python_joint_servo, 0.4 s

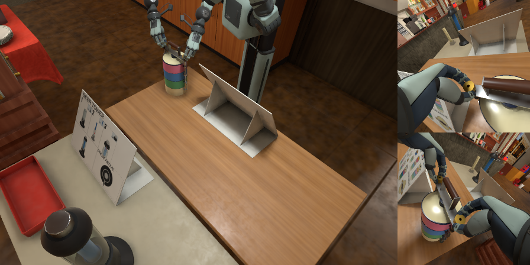R joints 125 22 48 88 12 -35 -44, 524 -3 254, -30 23 -93, 60 80 1, 18, tips 13 22 104, 20 52 105, 6 54 105, -8 34 51. L joints 150 3 43 125 62 -5 81, 476 141 253, 33 -17 -93, -48 -88 -1, 19, tips 13 -21 104, 20 -53 105, 6 -51 104, -8 -34 51. Torso joints 698. Base. Camera 929 1106 979, -31 -55 -77, -89 46 2
right.servo_j([2.181, 0.383, 0.842, 1.530, 0.213, -0.615, -0.765])
right.gripper.move(0.018)
right.move_thumb(0.013, 0.022, 0.104)
right.move_index(0.020, 0.052, 0.105)
right.move_middle(0.006, 0.054, 0.105)
right.move_ring(-0.008, 0.034, 0.051)
left.servo_j([2.625, 0.050, 0.757, 2.185, 1.078, -0.087, 1.422])
left.gripper.move(0.019)
left.move_thumb(0.013, -0.021, 0.104)
left.move_index(0.020, -0.053, 0.105)
left.move_middle(0.006, -0.051, 0.104)
left.move_ring(-0.008, -0.034, 0.051)
torso.move(0.698)
base.move(0.000, 0.000, 0.000)

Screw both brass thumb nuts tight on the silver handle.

right.servo_j([2.307, 0.406, 0.916, 1.886, 0.532, 0.015, -0.102])
right.gripper.move(0.002)
right.move_thumb(0.013, 0.033, 0.101)
right.move_index(0.019, 0.045, 0.103)
right.move_middle(0.005, 0.047, 0.102)
right.move_ring(-0.008, 0.035, 0.048)
left.servo_j([2.656, 0.521, 0.623, 2.303, 0.693, 0.228, 0.452])
left.gripper.move(0.003)
left.move_thumb(0.013, -0.035, 0.100)
left.move_index(0.019, -0.046, 0.103)
left.move_middle(0.005, -0.045, 0.103)
left.move_ring(-0.008, -0.035, 0.048)
